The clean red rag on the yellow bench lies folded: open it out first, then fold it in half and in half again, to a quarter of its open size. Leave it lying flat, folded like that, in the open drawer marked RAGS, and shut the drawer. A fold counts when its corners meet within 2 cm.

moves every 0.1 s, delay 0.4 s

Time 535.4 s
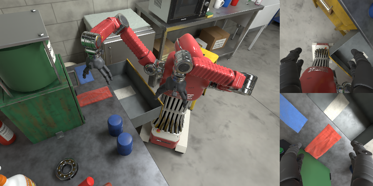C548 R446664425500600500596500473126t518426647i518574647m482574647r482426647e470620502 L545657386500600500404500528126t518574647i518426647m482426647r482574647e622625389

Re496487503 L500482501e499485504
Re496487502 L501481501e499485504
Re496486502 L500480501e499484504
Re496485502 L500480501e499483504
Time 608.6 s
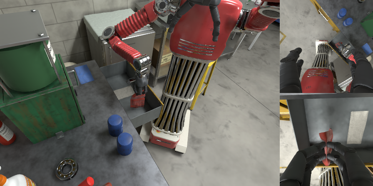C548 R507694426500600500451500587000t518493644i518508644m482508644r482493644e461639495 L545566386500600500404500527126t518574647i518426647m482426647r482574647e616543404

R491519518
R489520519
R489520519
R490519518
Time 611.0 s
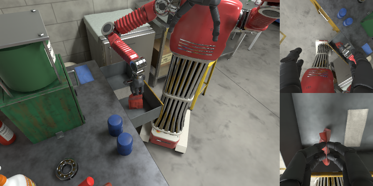C548 R504700431500600500451500587000t518493644i518508644m482508644r482493644e459638500 L545566386500600500404500527126t518574647i518426647m482426647r482574647e616543404

R515494474
R515498475
R513500479
R511502482
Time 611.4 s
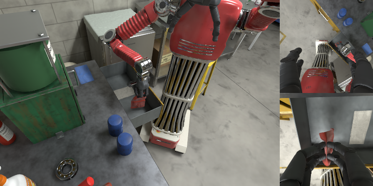C548 R511694420500600501451499587000t518493644i518508644m482508644r482493644e464643487 L545566386500600500404500527126t518574647i518426647m482426647r482574647e616543404

R507504489499500500500
R503505496
R498506505
R494506513
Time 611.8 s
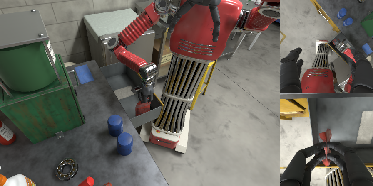C548 R516694410500600501451499587000t518493644i518508644m482508644r482493644e470646477 L545566386500600500404500527126t518574647i518426647m482426647r482574647e616543404

R491506518
R489506520
R488505521
R488505522
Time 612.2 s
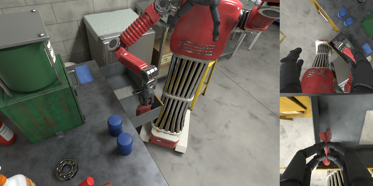C548 R516697411500600500451500587000t518493644i518508644m482508644r482493644e470647479 L545566386500600500404500527126t518574647i518426647m482426647r482574647e616543404

R488505523
R487506523
R487509522
R488511522
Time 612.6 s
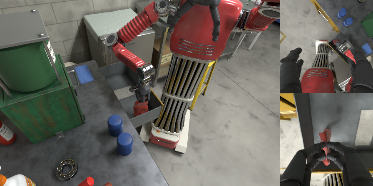C548 R511700420500600500451500587000t518493644i518508644m482508644r482493644e465644488 L545566386500600500404500527126t518574647i518426647m482426647r482574647e616543404

R488512522
R488513522
R488514521
R489515520
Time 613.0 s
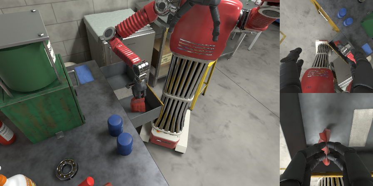C548 R505705430500600500451500587000t518493644i518508644m482508644r482493644e461639499 L545566386500600500404500527126t518574647i518426647m482426647r482574647e616543404

R490514518
R491512515
R494507511
R497504507
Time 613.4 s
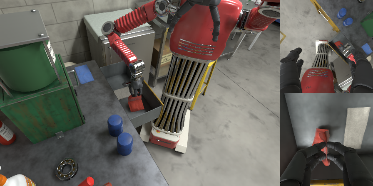C548 R500711439500600500451500587000t518493644i518508644m482508644r482493644e458635507 L545566386500600500404500527126t518574647i518426647m482426647r482574647e616543404

R499501503
hold
R500499501
hold
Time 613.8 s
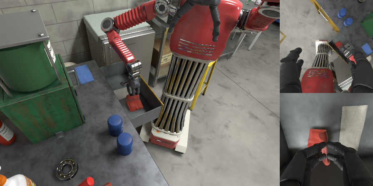C548 R497716444500600500451500587000t518493644i518508644m482508644r482493644e457632511 L545566386500600500404500527126t518574647i518426647m482426647r482574647e616543404

R500498501
R501493500
R501487500
R500478500
R499472501
R498474506
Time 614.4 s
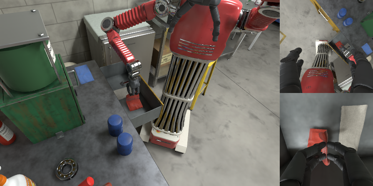C548 R497716444500600500451500587000t518493644i518508644m482508644r482493644e456632511 L545566386500600500404500527126t518574647i518426647m482426647r482574647e616543404

R495477510
R493483513
R493489513
R497496506
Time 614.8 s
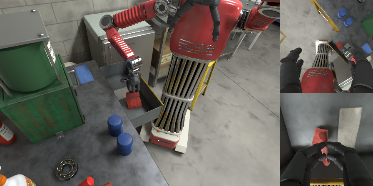C548 R497706445500600500451500587000t518493644i518508644m482508644r482493644e454625512 L545566386500600500404500527126t518574647i518426647m482426647r482574647e616543404

R502504498
R507511489500500499500
R510515483499500499500
R512518479498500499500
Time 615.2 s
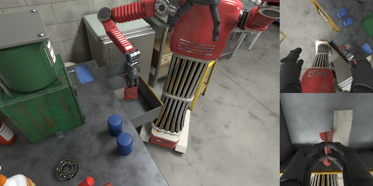C548 R494700450500600500451500587000t518493644i518508644m482508644r482493644e451618515 L545566386500600500404500527126t518574647i518426647m482426647r482574647e616543404

R514519477497500499500
R514519476497500499500
R514519476496500498500
R515519476495500497500
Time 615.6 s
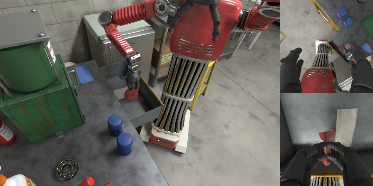C548 R498706444501600499451501587000t518493644i518508644m482508644r482493644e455629511 L545566386500600500404500527126t518574647i518426647m482426647r482574647e616543404

R515519476494500497500
R514518476494500498500
R514517476494501497500
R514516477494500497500
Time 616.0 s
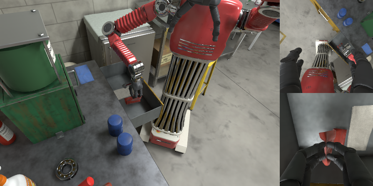C548 R504715433504600494451507587000t518493644i518508644m482508644r482493644e461640505 L545566386500600500404500527126t518574647i518426647m482426647r482574647e616543404

R513516479494500497500
R510516483495500497500
R507515488496500498500
R504516494497500499500
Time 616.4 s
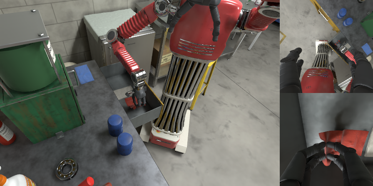C548 R510723421508599486452516586000t518493644i518508644m482508644r482493644e467648500 L545566386500600500404500527126t518574647i518426647m482426647r482574647e616543404

R502516499
R500512501
R500508501
R500503501
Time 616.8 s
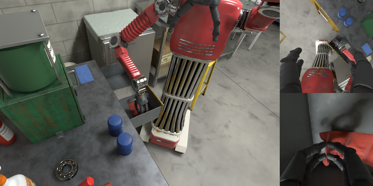C548 R514731414512597479453524585000t518493644i518508644m482508644r482493644e472653497 L545566386500600500404500527126t518574647i518426647m482426647r482574647e616543404

R500500501
hold
hold
Rt500523485i500467477m500466477r500534476
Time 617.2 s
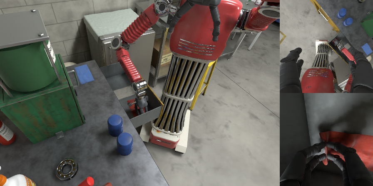C548 R514736414512597479453524585000t518493644i518508644m482508644r482493644e473655497 L545566386500600500404500527126t518574647i518426647m482426647r482574647e616543404

Rt500510495i500483491m500483491r500517491
Rt500493501i500505501m500505501r500495501
Rt500487503i500513503m500513503r500486503
Rt500486503i500516503m500515503r500484503
Rt500491501i500511502m500511502r500488502
Rt500498500m500504500r500496500
Ri500501500
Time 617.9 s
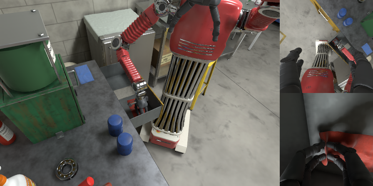C548 R514736414512597479453524585008t518487645i518511645m482511645r482489645e473655497 L545566386500600500404500527126t518574647i518426647m482426647r482574647e616543404

Rr500501500
R500497500i500499500
R500492501501500501500
R499486502503500502500
R497482506505500503500
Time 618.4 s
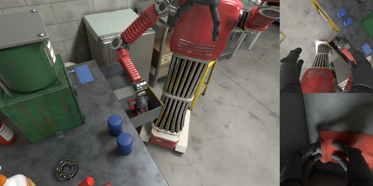C548 R514736414512597479453524585026t518479647i518522647m482521646r482478647e473655497 L545566386500600500404500527126t518574647i518426647m482426647r482574647e616543404

R494482513507500504500
R490484521509500505500
R487487527509500505500
R487490527508500505500
